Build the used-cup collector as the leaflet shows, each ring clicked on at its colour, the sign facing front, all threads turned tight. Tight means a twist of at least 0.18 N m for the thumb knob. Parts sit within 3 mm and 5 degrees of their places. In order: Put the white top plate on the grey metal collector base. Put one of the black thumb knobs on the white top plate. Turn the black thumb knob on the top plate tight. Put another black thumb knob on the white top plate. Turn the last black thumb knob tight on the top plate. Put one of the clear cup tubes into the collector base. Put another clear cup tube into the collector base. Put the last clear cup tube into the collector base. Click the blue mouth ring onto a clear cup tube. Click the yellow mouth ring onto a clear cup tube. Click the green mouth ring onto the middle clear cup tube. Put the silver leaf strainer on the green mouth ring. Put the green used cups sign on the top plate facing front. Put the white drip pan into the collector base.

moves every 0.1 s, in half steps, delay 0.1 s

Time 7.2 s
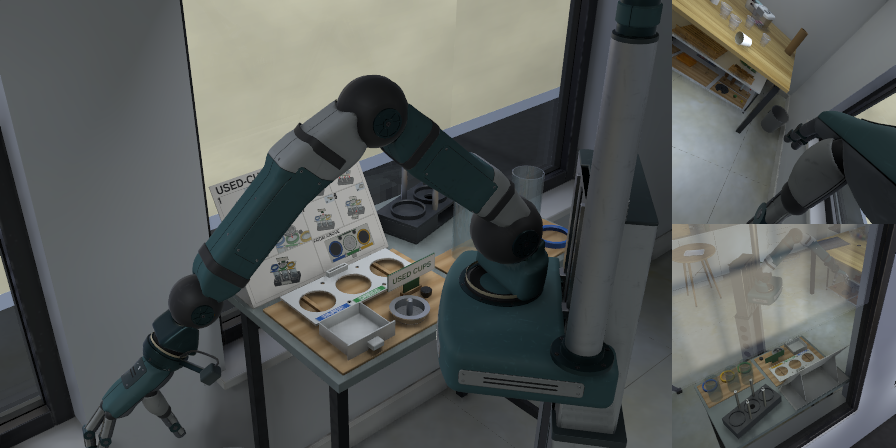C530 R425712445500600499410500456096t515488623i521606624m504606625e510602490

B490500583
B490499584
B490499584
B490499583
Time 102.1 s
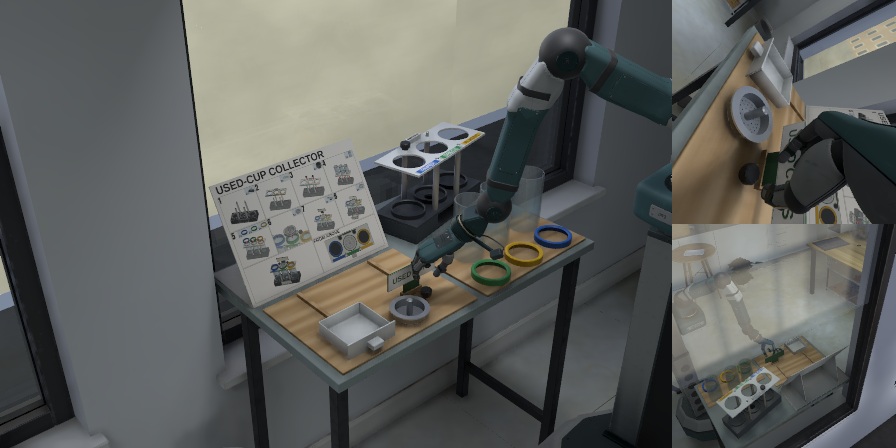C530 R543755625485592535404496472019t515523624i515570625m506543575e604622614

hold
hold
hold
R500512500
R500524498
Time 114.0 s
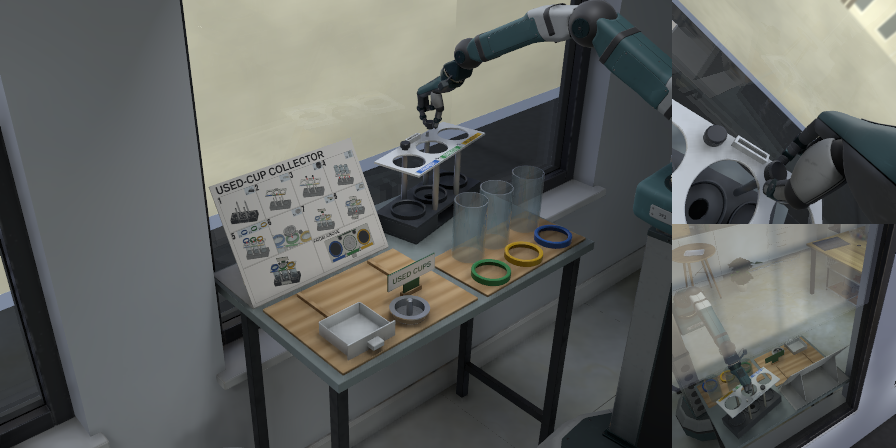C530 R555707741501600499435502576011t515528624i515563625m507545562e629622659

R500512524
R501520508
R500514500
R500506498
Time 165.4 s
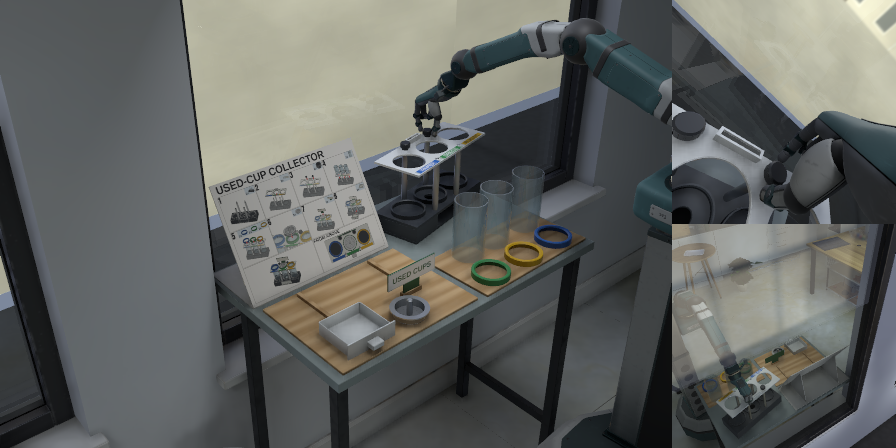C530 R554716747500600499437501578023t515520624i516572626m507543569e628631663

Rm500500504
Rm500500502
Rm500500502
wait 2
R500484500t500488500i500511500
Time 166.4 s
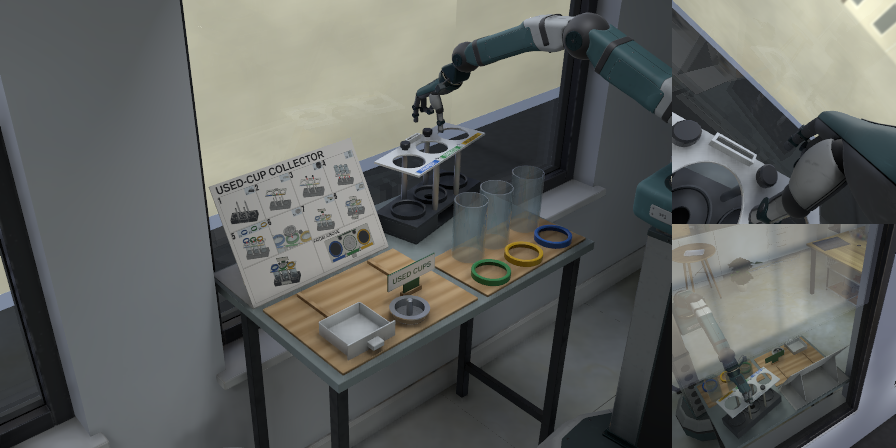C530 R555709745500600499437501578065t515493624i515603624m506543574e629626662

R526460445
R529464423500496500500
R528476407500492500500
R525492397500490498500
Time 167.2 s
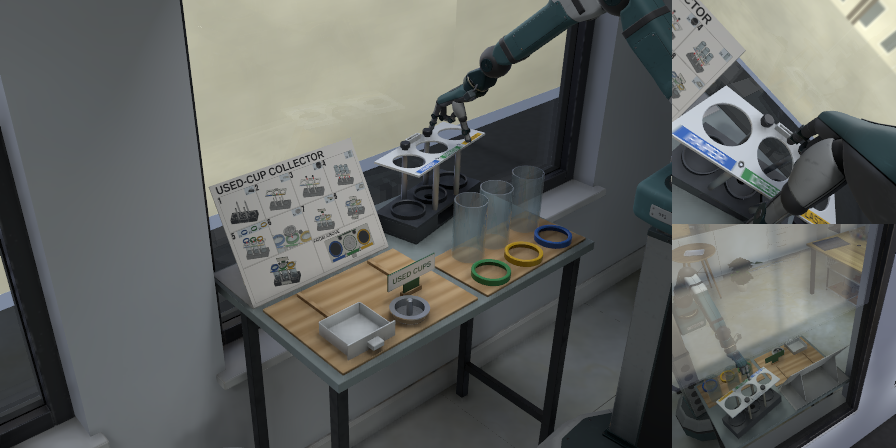C530 R566705707499600501429499570072t515488623i515606624m506543574e639598641

R517532396498488498500
R519534398498488498500
R519536400500488500500
R520536404500488500500
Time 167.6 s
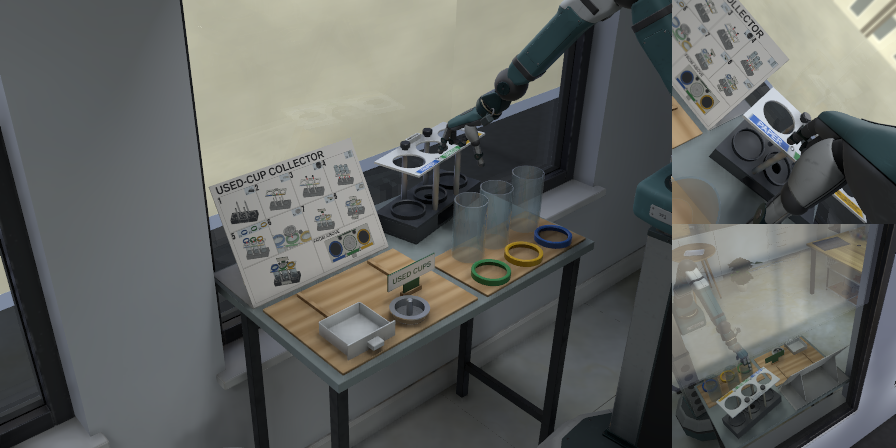C530 R569711688500600501423499564072t515488623i515606624m506543574e640594635

R519534414498488498500
R514528435498490498500
R509522456500494500500
R505522477
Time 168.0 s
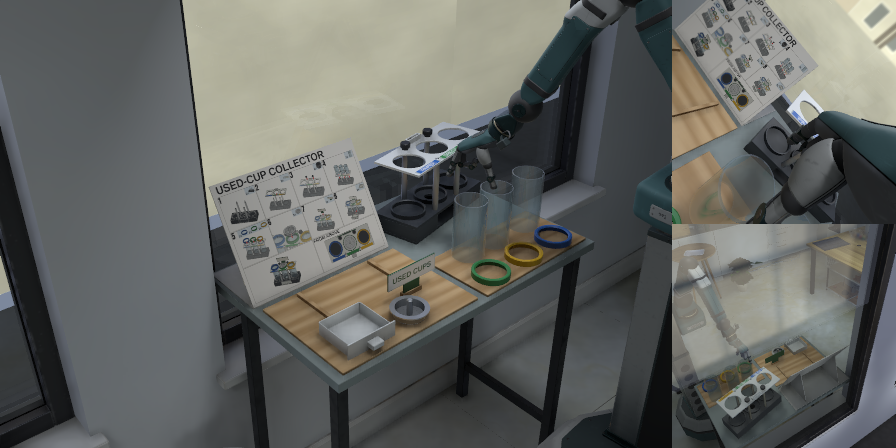C530 R574718671500600501418499557072t515488623i515606624m506543574e639592629

R501522492
R498516498
hold
hold
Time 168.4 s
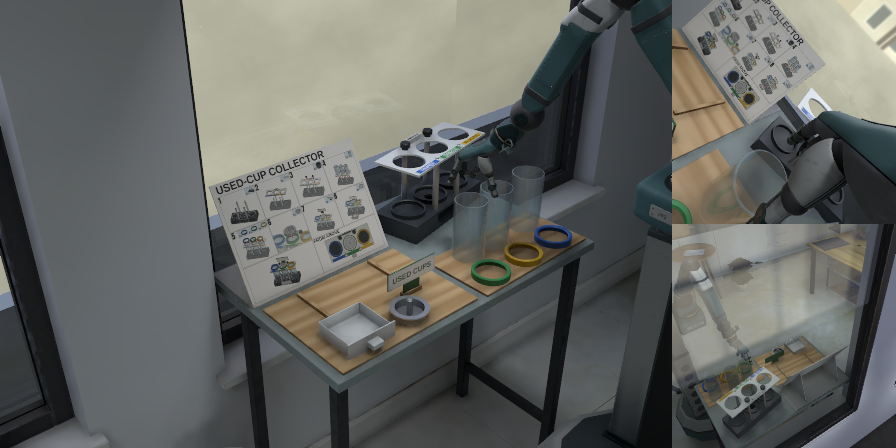C530 R574722670500600500418499557072t515488623i515606624m506543574e637593630

hold
Ri501500500m500500501
Ri502500501m499501512
Ri504500500m498512532
Ri505500500m498542546
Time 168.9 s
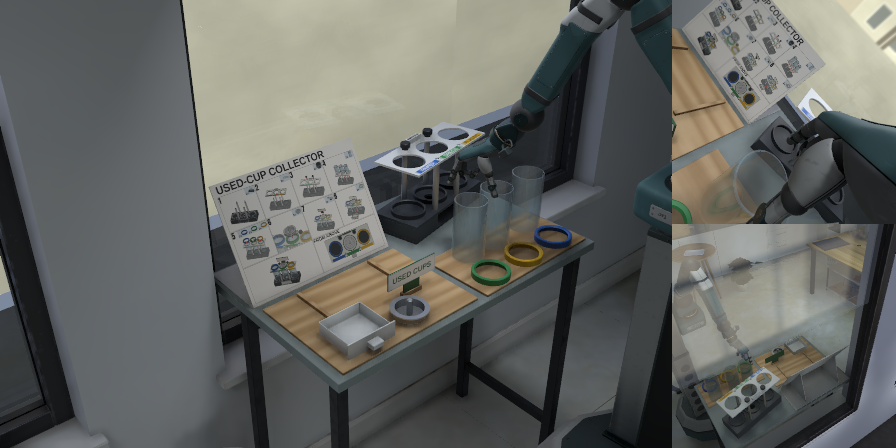C530 R574721670500600500418499557072t515488623i517606624m506543582e637593630

Rm499554537
Ri502503499m500544516
Rm500527502
Rm500513499
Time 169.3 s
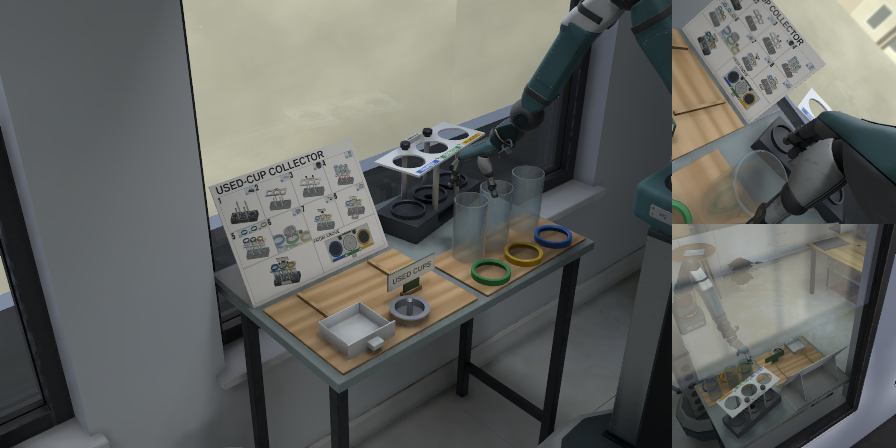C530 R574721670500600500418499557096t515488623i521602625m504597626e637593630

hold
R500506500m500502500
R498516500
R496526503
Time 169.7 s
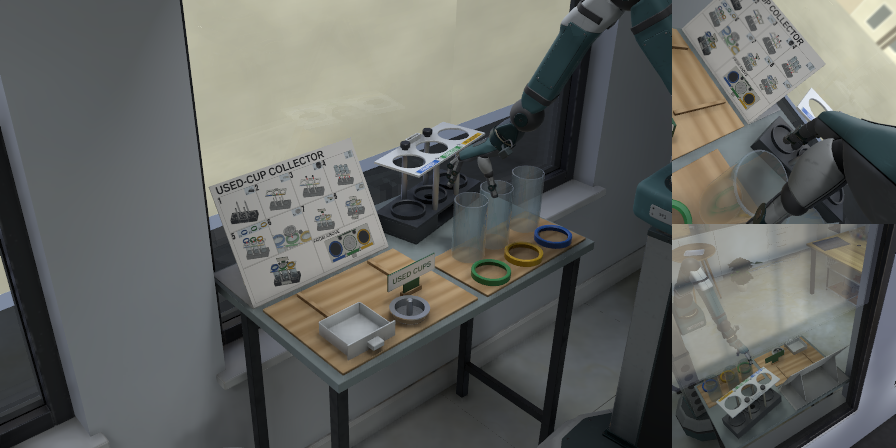C530 R574722670500600500418499557096t515488623i521603625m504606625e637594631

R496528503
R498526500500500500500
R500524500
R500518500
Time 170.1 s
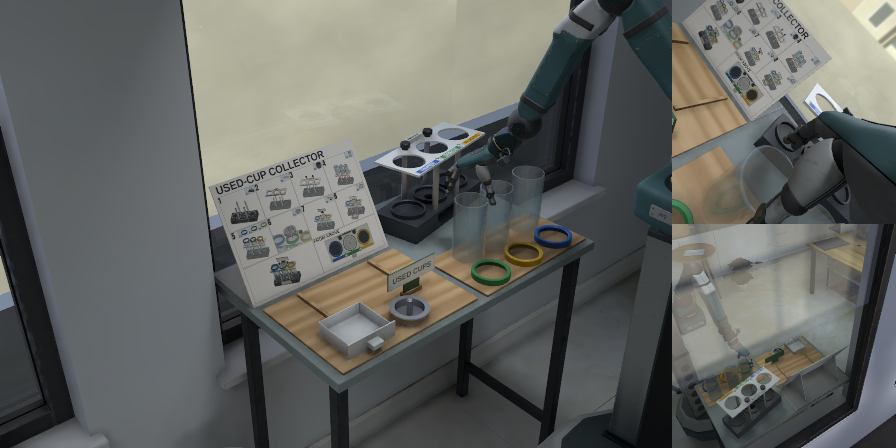C530 R573728670500600500418500557096t515488623i521603625m504606625e632598634

hold
hold
hold
Rt500504501i500496500m500495500
Ri500496500
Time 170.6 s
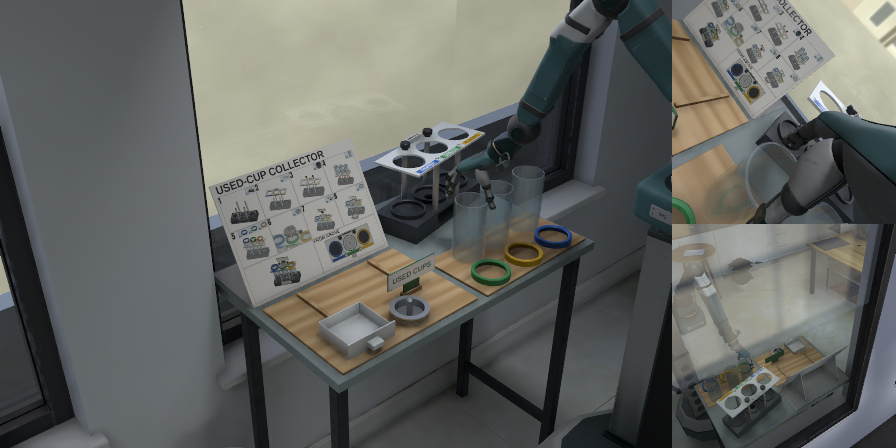C530 R573730670500600500418500557096t515488623i521603625m504606625e632599634

Rt500508501m500495500
Rt500507500m500495500
Ri501504498m500495500
Rt499499500i501508498m500495500
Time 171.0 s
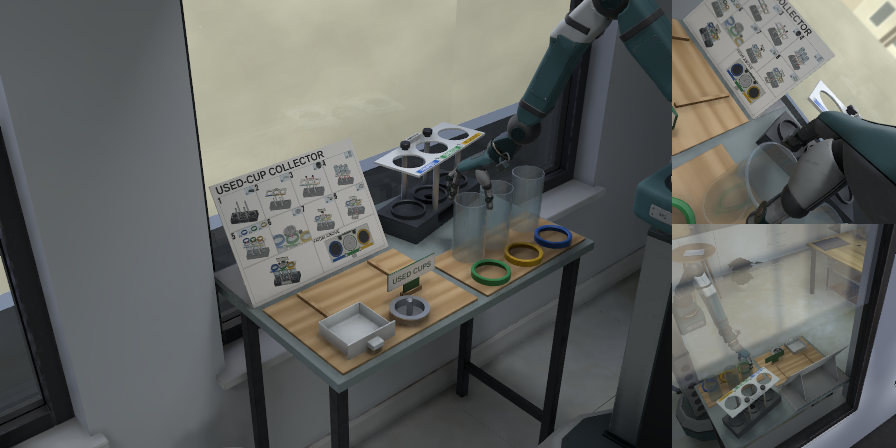C530 R573730670500600500418500557086t516497624i520595627m504599625e632599634

Ri501509498m500495500
Ri500507498m500495500
Rm500495500
Rm500495500
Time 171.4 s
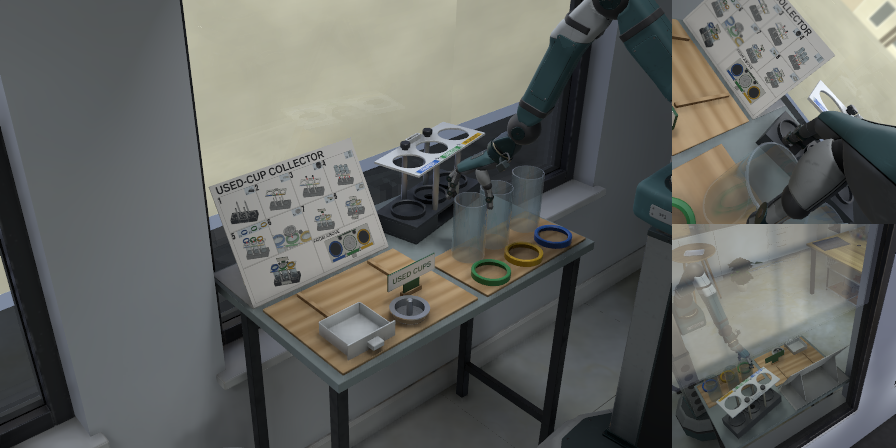C530 R573730670500600500418500557088t515494624i521603625m504593625e632599634

Rm500495500
Rt500501500m500499500
Rt500508501i500496501m500499500
Rt500514502i500492502m500497500
Rt500517502i500490503m500494500
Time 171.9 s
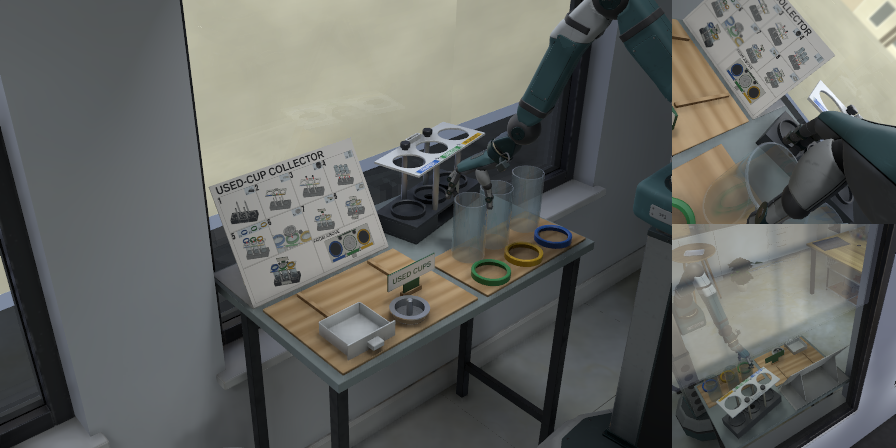C530 R573730670500600500418500557085t515496624i521601626m504591625e632599634

hold
R500494500i500495501m500490499
R500482500
R496466499
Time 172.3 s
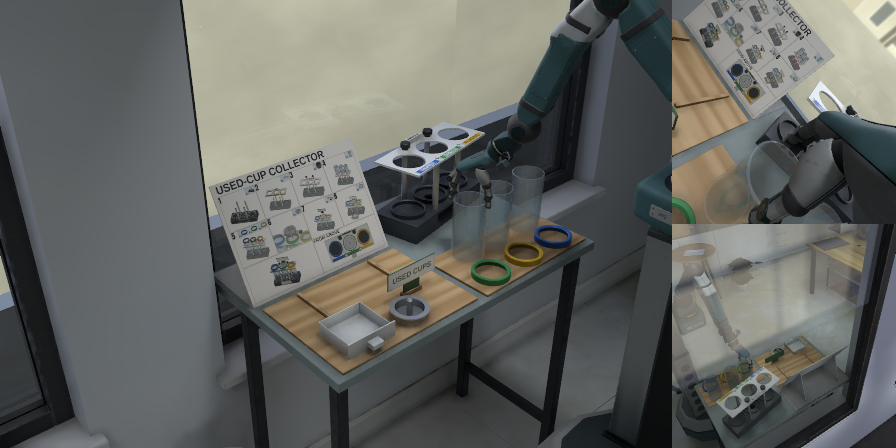C530 R573728670500600500418500557078t515500625i521594627m504592625e633598633

R489454496500498500500
R481440495500496500500
R473420498500496500500
R472406504
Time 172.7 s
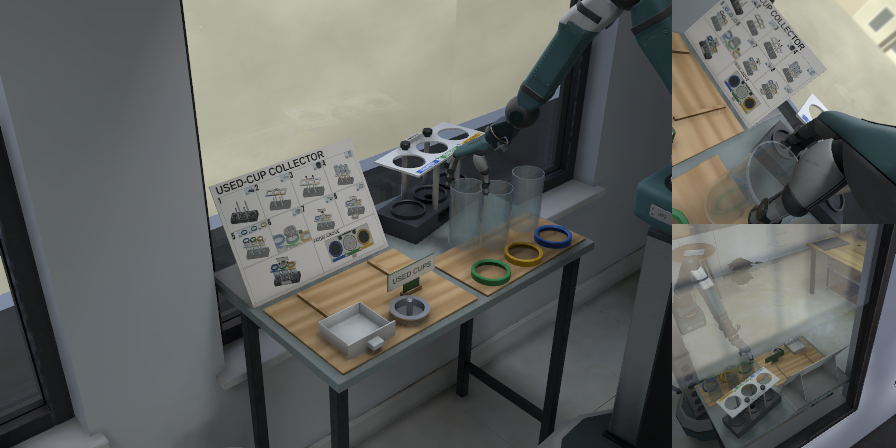C530 R570718670500600500417500556078t515499625i521594627m504592625e637593630

R474400512
R475400520
R474400530500502500500
R473404538500504500500
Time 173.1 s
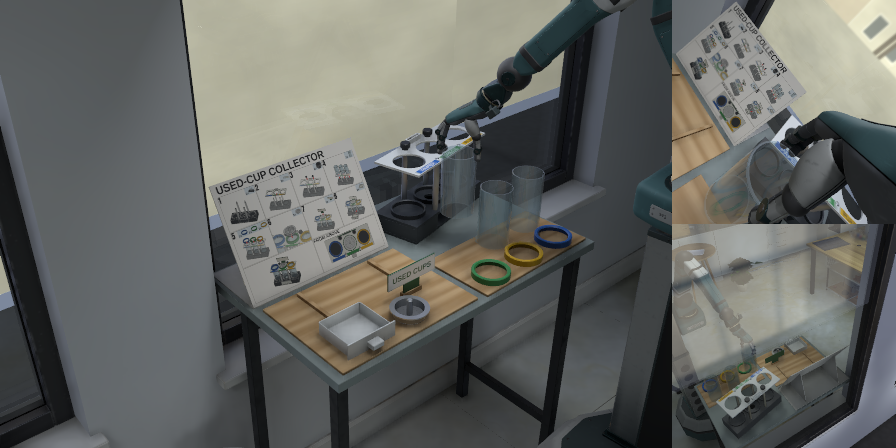C530 R564696673500600500417500555078t515499625i521594627m504592625e646587623

R473408547500504500500
R470416555500506500500
R464426566500506500500t498513500m501490499
R457442573500506500500
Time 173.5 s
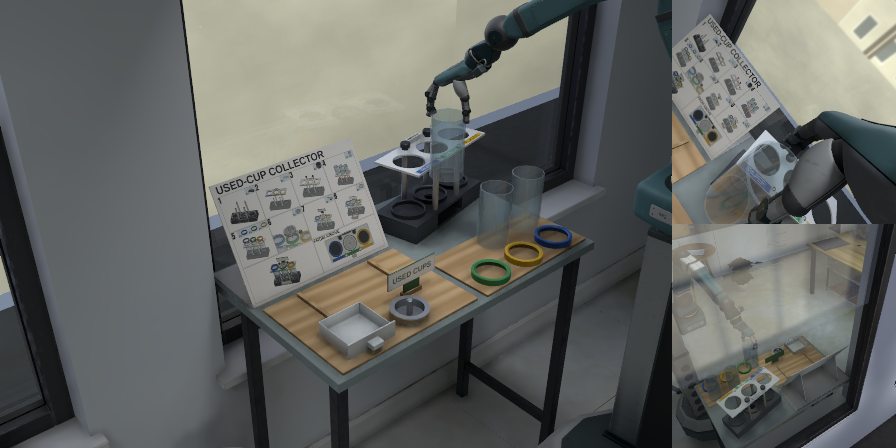C530 R557675686500600500419500559078t515500625i521594627m504592625e647586624

R447460579502506502500
R441484578502504502500
R436506570
R443520553
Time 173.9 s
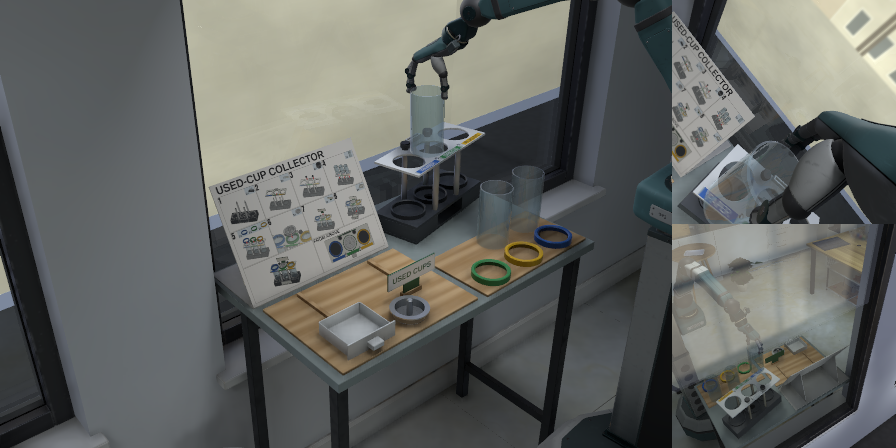C530 R544670702500600500421500561078t514500625i521594627m504592625e636596634

R458524533
R476522516
R491524505
R498520500
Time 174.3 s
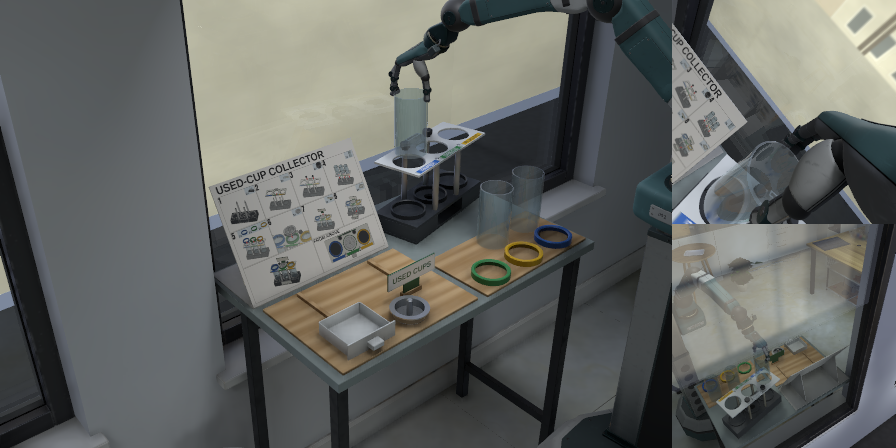C530 R538676707500600500421500561078t514500625i521594627m504592625e631602639

hold
Rt500513501
hold
hold
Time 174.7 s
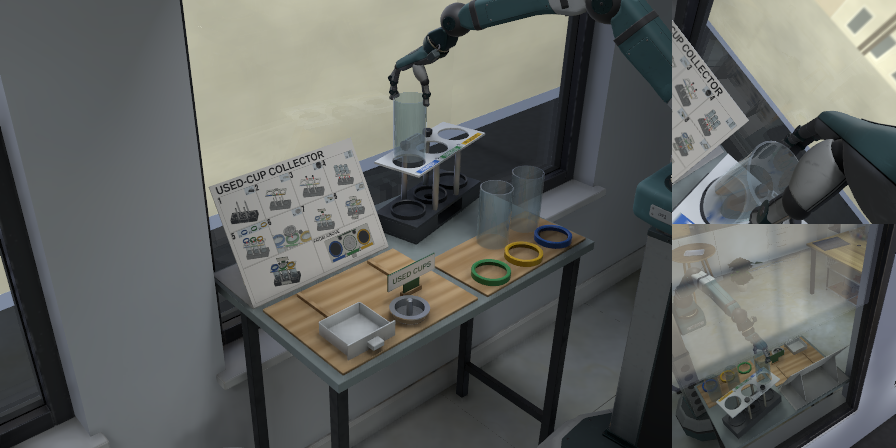C530 R538677707500600501421499561078t514499625i521594627m504592625e631602639

R500502500500502500500
R502506500500502502500
R502510502500502502500
R502510502500502502500
R502510500
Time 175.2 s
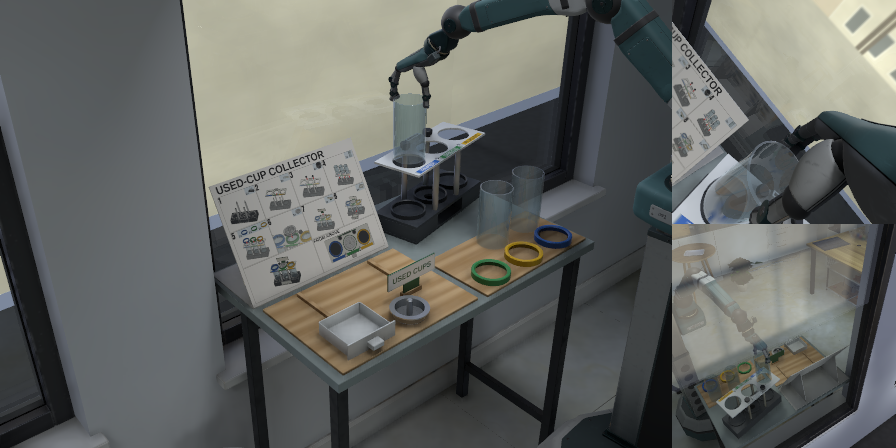C530 R538678707499600501422498562078t514499625i521594627m504592625e631602639

R500510498
R500510498
R500510500
R500508500
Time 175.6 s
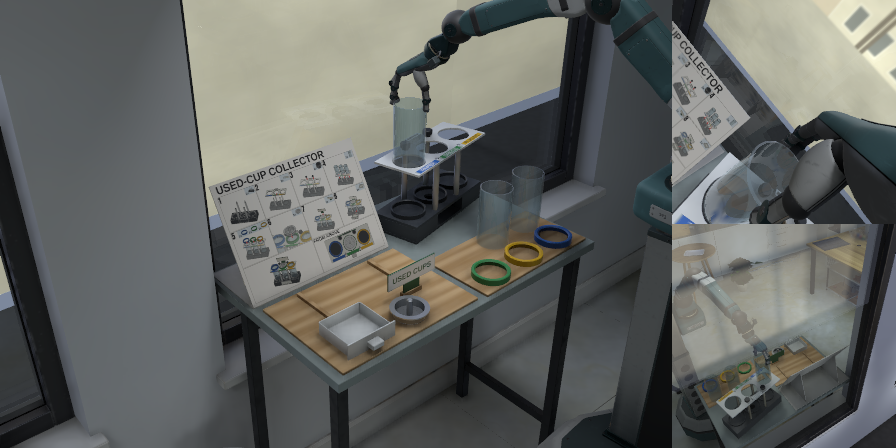C530 R538681707498600501422498563078t514499625i521594627m504592625e630603639

Rt501513501i499498500
hold
hold
hold
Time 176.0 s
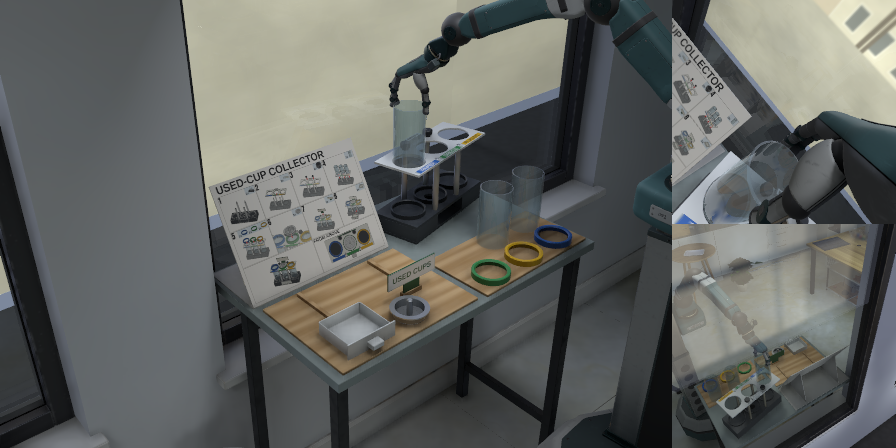C530 R538682707498600501422498563078t515499625i521594627m504592625e630603640

R500512500
R500530500
R500552500
R500566500
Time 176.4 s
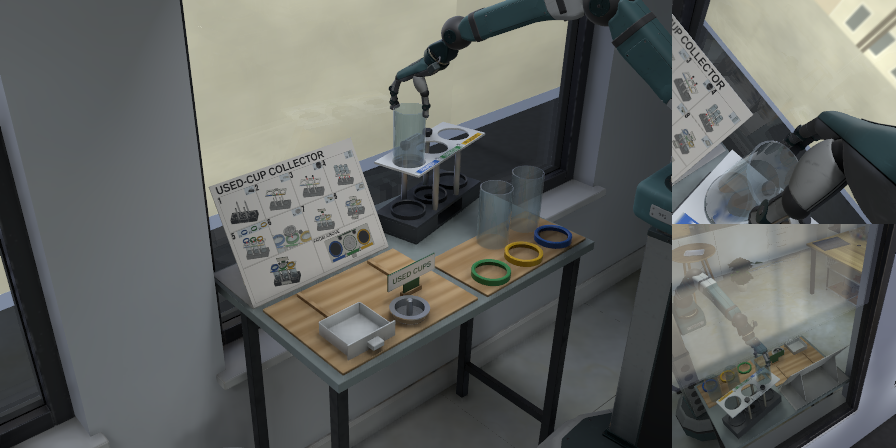C530 R538685707498600501422498563078t515499625i521594627m504592625e629604640

R502574500
R502574500
R500568500
R500560500
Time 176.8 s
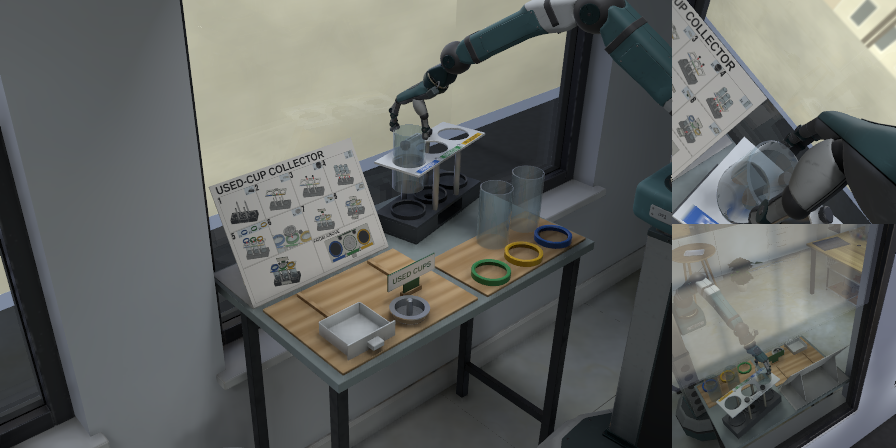C530 R538703707498600500422498563078t515499625i521594627m504592625e625610644

R500548498
R500536498
R502526500t499513501
R502520500
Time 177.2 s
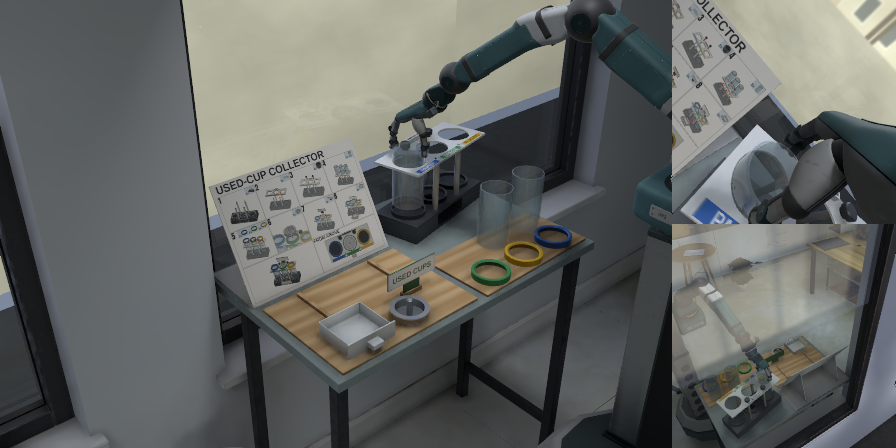C530 R538713707498600501422498563078t515499625i521594627m504592625e623614645

R500516500
R500514500
hold
R500502500
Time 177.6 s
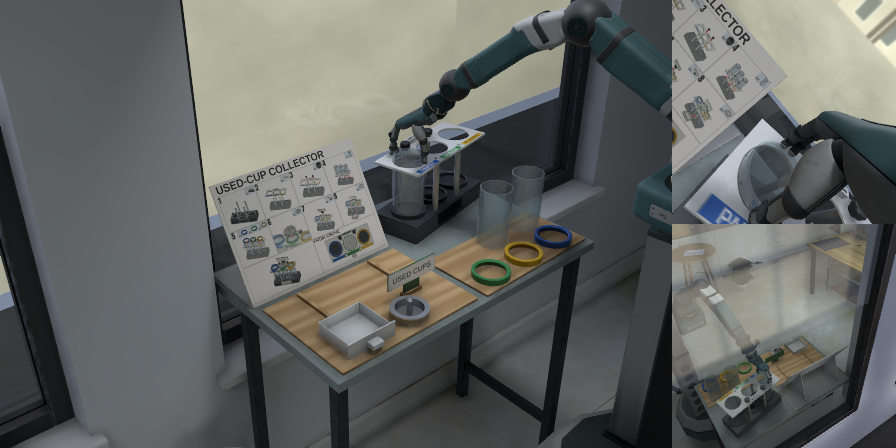C530 R538717707498600501422498563078t515499625i521594627m504591625e622616646

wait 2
Rt499507501i500499501m500495500
Rt500499500i500499500m500499500
Rt500498500i500502500m500502500
Rt500496500i500504499m500504500
Rt500495500i500507499m500511500
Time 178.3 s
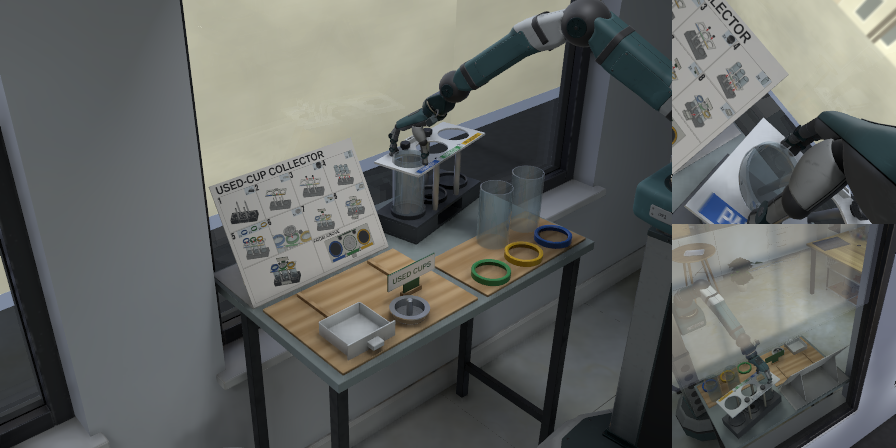C530 R538717707498600501422498563083t515497625i521595627m504593625e622616646

Rt500496500i500505499m500509500
Ri500504499
hold
Ri500501500
hold
Rt500499500
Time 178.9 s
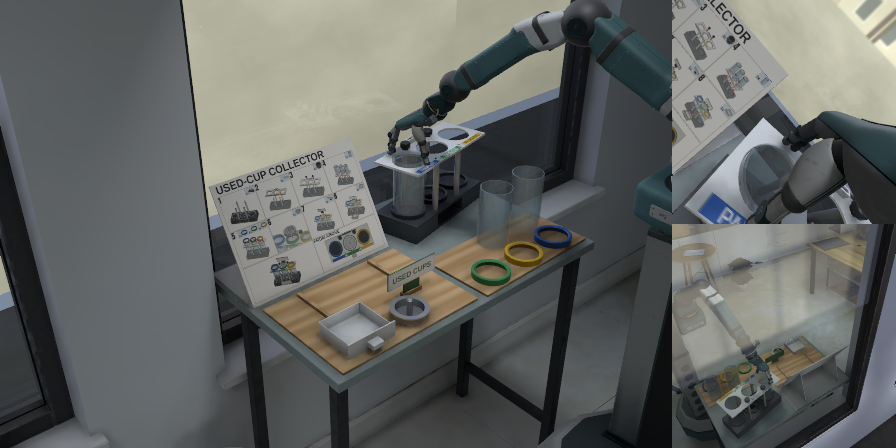C530 R538717707498600501422498563095t515491624i521601626m504602626e622616646

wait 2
R500484500t500497499i500505498m500504500
R502470500
R505468495t500497499
R512470488
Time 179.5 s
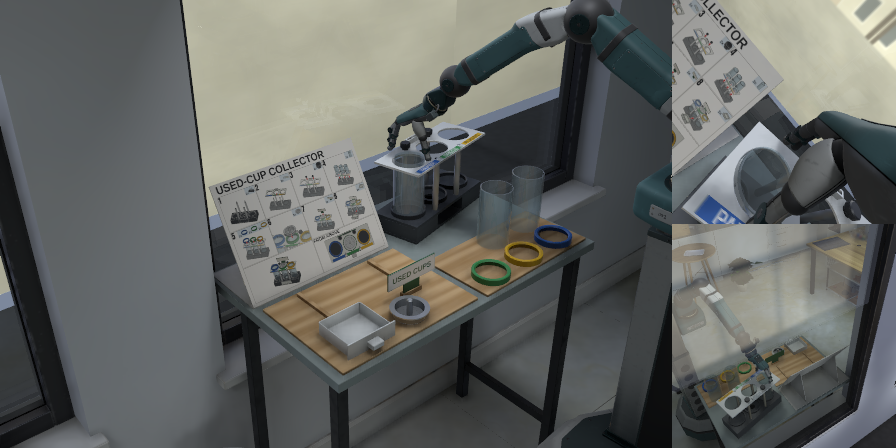C530 R539712707498600501422498563096t515488623i521601626m504606626e623613645

R533462477
R558458467500502500500
R581468463500504498500
R596488463498506498500
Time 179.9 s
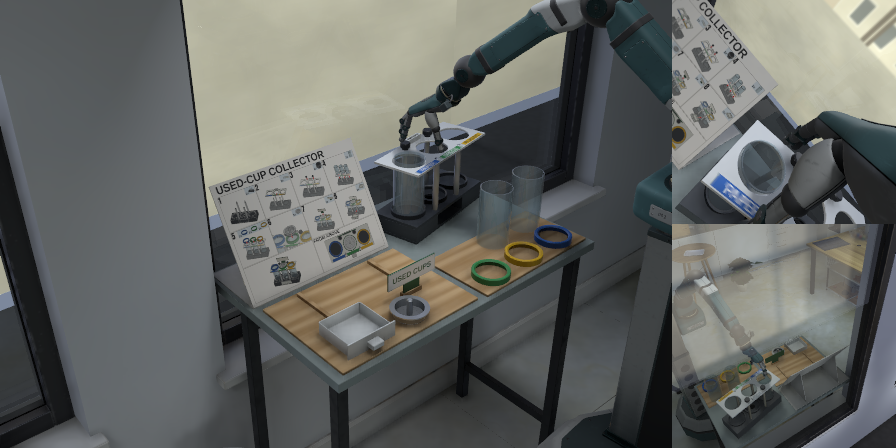C530 R550704700498600501423498564096t515488623i521601626m504606626e632601639

R600510467498506498500
R602526468499506496500
R601536470499506496500
R597540471500508498500
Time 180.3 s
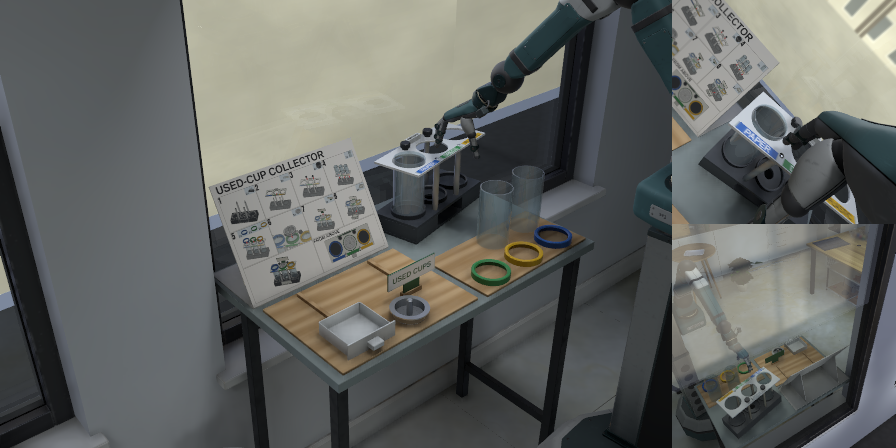C530 R569707694499600501426498567096t515488623i521601626m504606626e640594635

R591542472498508498500
R583542473497508496500
R561534478500506498500
R540526486
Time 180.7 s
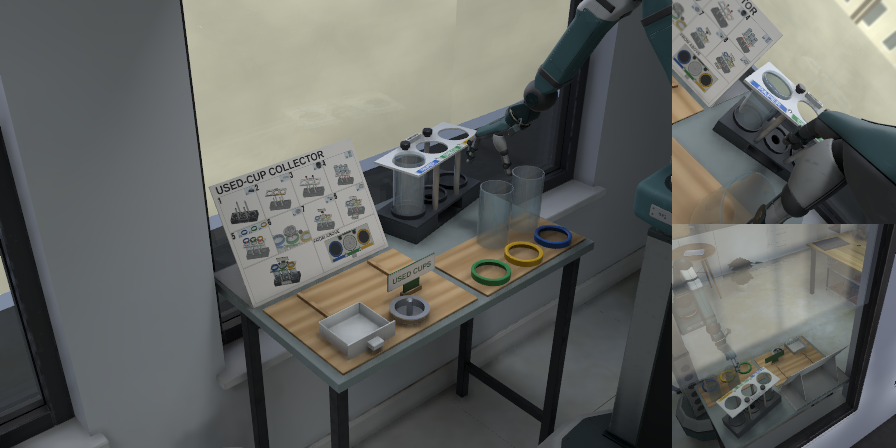C530 R589717687499600500430499571096t515488623i521601626m504606626e646591634

R521524493
R508526499
hold
R500504502
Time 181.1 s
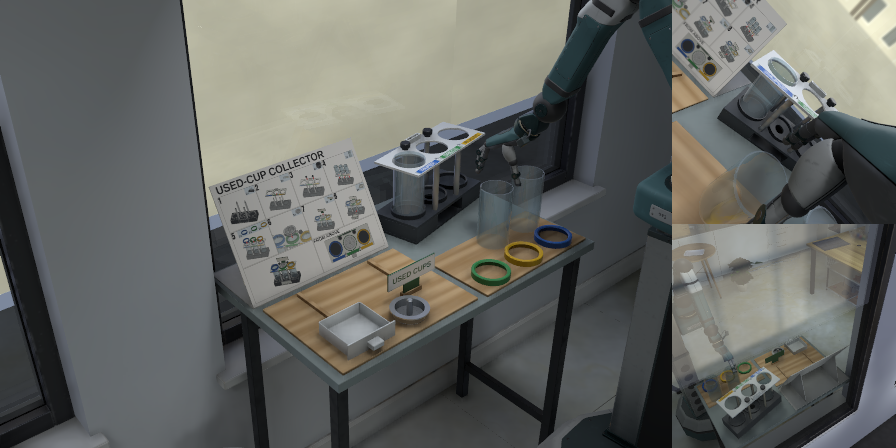C530 R592722685500600501430500572096t515488623i521601626m504606626e645592636

R500500500
hold
R498502500
R498512502
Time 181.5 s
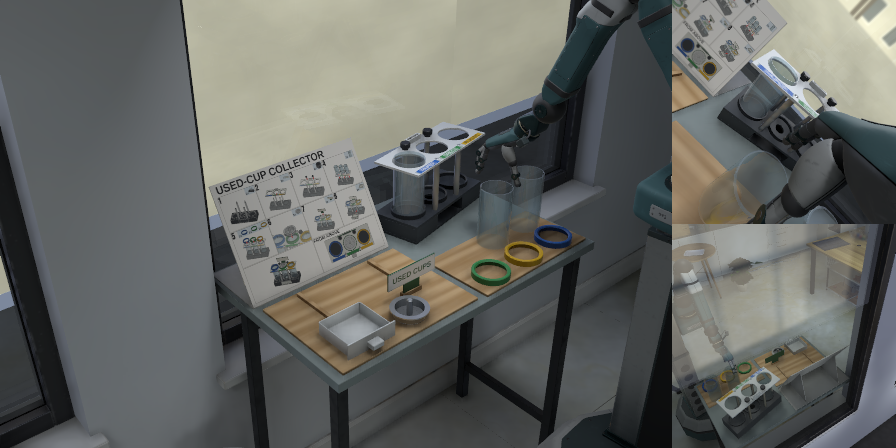C530 R592722686500600501430500572096t515488623i521601626m504606626e644592636

R499522504
R499528504
R498528502
R500526500
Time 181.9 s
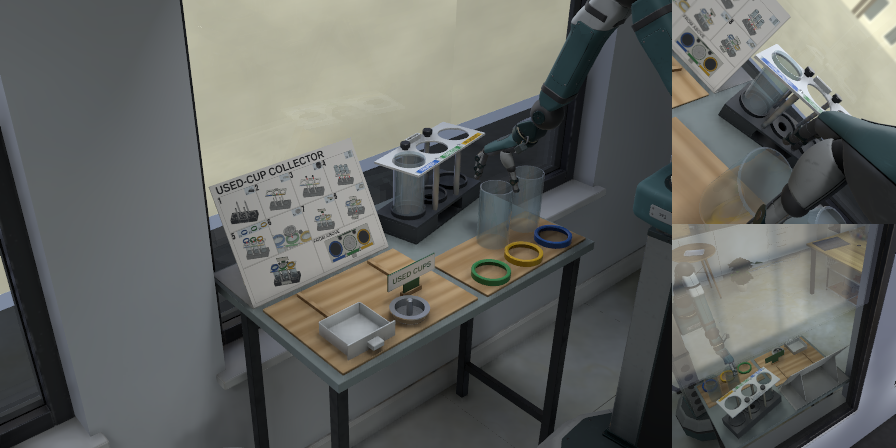C530 R591727686500600501430500572096t515488623i521601626m504606626e641596640

R500522500
R500512500
hold
hold
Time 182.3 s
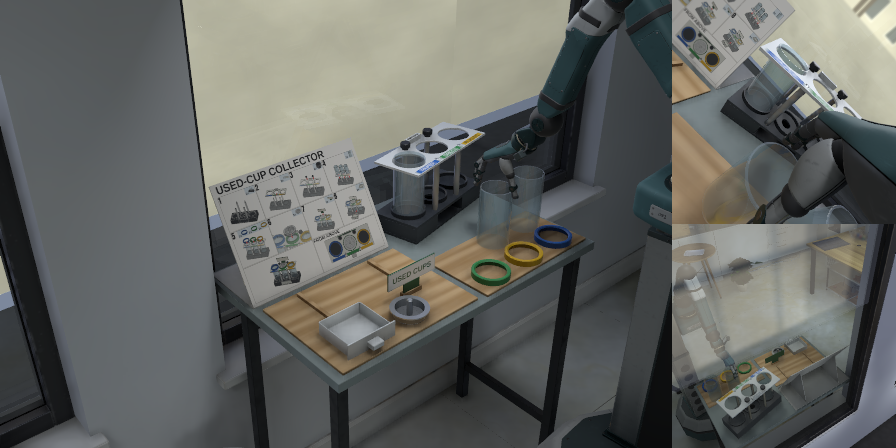C530 R591730686500600501430500572096t515488623i521601626m504606626e640598642

hold
Rt500510502i500498500m500495500
hold
Rt500508501
Rt500499500m500496500
